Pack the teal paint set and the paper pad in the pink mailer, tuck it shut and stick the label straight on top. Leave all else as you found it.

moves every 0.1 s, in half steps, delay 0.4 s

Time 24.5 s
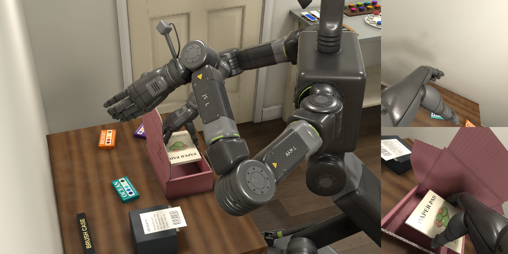C535 R492726551500600500405500468096t515492624i521609623m504609623r487608621l472603602e536695634 L462647501447555564565478573096t515512623i521394624m504394625r487393622l472396602e529660429

R501546503e512516504
R504546502500498500500e512518504
R504546502
R504544502
R502536501
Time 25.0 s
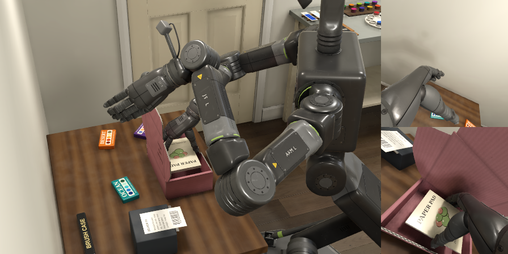C535 R492734551500600500405501468096t515492624i521609623m504609623r487608621l472603602e538698635 L462647501447555564565478573096t515512623i521394624m504394625r487393622l472396602e529660429

R502528501
R502520501
R504512502
R502506501
R502502501t500520503i500492502m499497500r501492502
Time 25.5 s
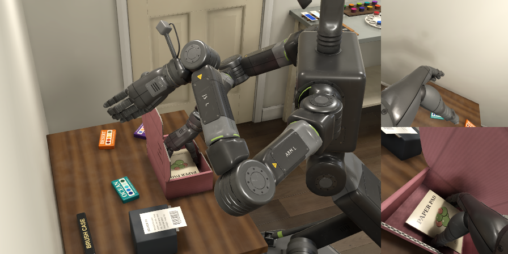C535 R492746552501600501406501467096t515492624i521609623m504609623r487608621l472603602e541703635 L462647501447555564565478573096t515512623i521394624m504394625r487393622l472396602e529660429

hold
hold
hold
R502500501t499514503i500494502r501494502l500499501
Rt500505501i500498501m500499500r500498501l500500501
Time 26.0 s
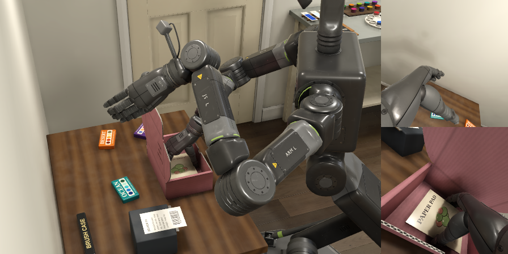C535 R492749552500600500406500467096t515492624i521609623m504609623r487607622l472603602e542704635 L462647501447555564565478573096t515512623i521394624m504394625r487393622l472396602e529660429

Rt499500500i500501500m500501500r500501500l500501500
Rt500499500i500501499m500502499r500501499l500501499
Rl500500499
Rl500498501
hold
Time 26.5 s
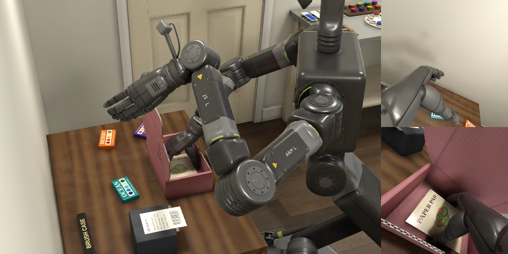C535 R492749552500600501406501467096t515491624i521610622m504609623r487608622l472603603e542705635 L462647501447555564565478573096t515512623i521394624m504394625r487393622l472396602e529660429

Rt500501500l500499501
hold
Li501500500r500508501l500502501
Li502500500m501500500r500538496l502520507
Rt500502501 Li502500500m502500500r502562471l505551498
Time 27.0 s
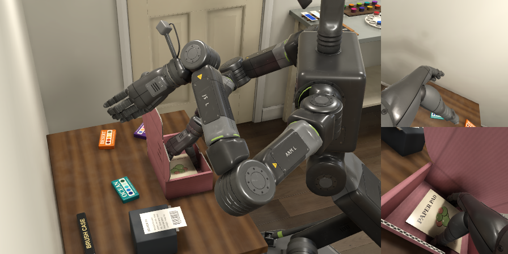C535 R493749552501600501406501467096t515490624i521611621m504611622r488609621l472602604e542705635 L462647501447555564565478573096t515512623i521394624m504394625r487393622l472396602e529660429

Lm502500500r502552450l507561471
Lr503524452l505539452
Ll502512465
Rm500499501 Ll500499484
Rm500497501
R501496503m500496502 L503502504496504498500t500495501i500509501m500506500l500500497
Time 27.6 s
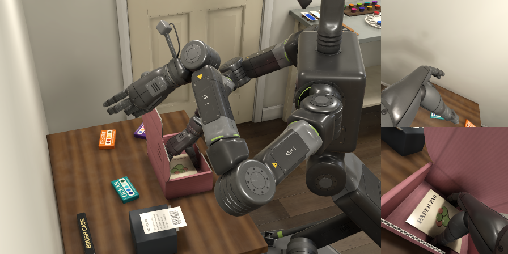C535 R493749552501600501406501467096t515491624i521611621m504611622r488609621l472602604e542705635 L462647501447555564565478573096t515512623i523394624m506394625r489456592l477450598e529660429

R501494503 L502510505491510496500t500489501i500514501m500511500
R499484502m500496502 L500524509481520493500t500492501i501506500m500512500
R498472499t499502500 L500540513470532488500t500494500i501504500m500505500
R496452498i500498501 L500552518461540483500t500499500i500501500
R498436499t500499500i500497502l500501500e479470501 L501556521460546482500t500490501i499507501m500504500r500499499l501499499
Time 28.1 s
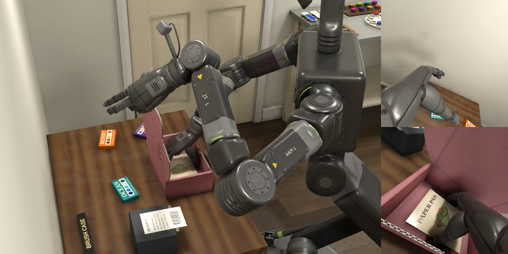C535 R492749552501600501406501467096t515491624i521611621m504609623r488609621l472602604e542704635 L462648501448556564566478572095t515509624i523401625m506398625r490460566l478461560e529660429

R501422503497502496500t500494498i500497502m500501500l500502499e479462503 L501558521461550485500t500497500i500501500m500502500l501500500
R505418509495506493500l500503498e479462505 L501556521462554486500t500492500i500503500m500504500r500500499l500500499
R505418521492512485500t500496499 L503556521464556487500t500502500i500498500m501500500r500500501l500500501
R507424535486520473500m500501500 L503556521467558486500t500503500l500499500
R506430552478526463500r500499500 L503556521469560487500i500498500m500499500l501500500
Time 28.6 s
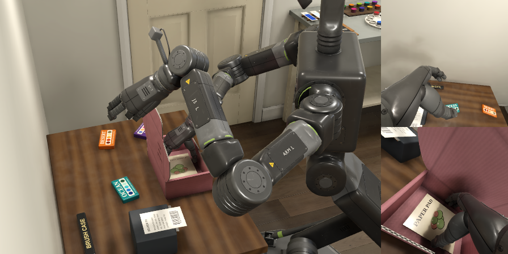C535 R492739551501600500406501467096t515491624i521609622m504606624r488609621l472603603e539699635 L462660504476578558583486554074t515497625i523410626m506407625r490460566l479461559e527661431

R500440567474528458500 L503554521470562489500
R495448578470530456500 L503554521473564491500
R491454582466530456500 L502552519477566493500
R485462584462528459500 L502554519481568493500e483510521
R483468583460528463500 L502552519483568494500
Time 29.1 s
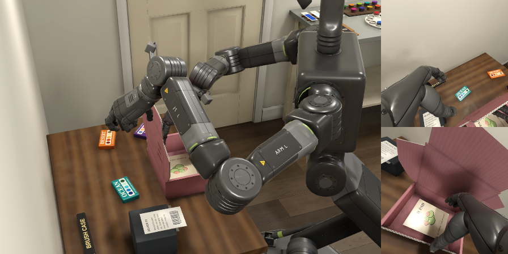C535 R493721558520597487403517480096t515486622i521607623m504607624r488608621l472602603e538693641 L464676508510593536598485512075t515498625i523408626m507408625r490460566l479461560e522664435

R484472581459526466500 L500550518486568497500
R485474580456526467500 L500548518489568499500
R487474581454526471500 L500548518494568499500
R488472583452524474500 L498546517496568500500
R491468585450524480500 L498544517498566504500
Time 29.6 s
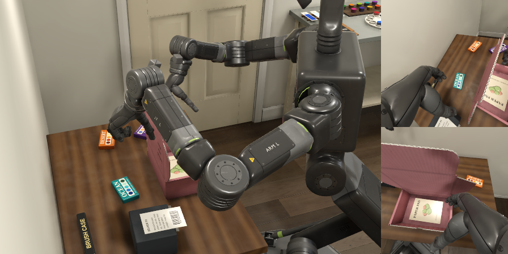C535 R490710577544576452412546493096t515486623i521607623m504607624r488608621l472602603e547693652 L464689511529596508589477461075t515498625i523408626m506408625r490460566l479461559e517667441

R493462586450522484500 L497544514500566504500
R495456587449522486500 L497544514504566506500
R495450587452520489500 L496542513506566505500
R499454575457518492500 L493542514510566507500
R499462555468514497500 L491542513513566511500
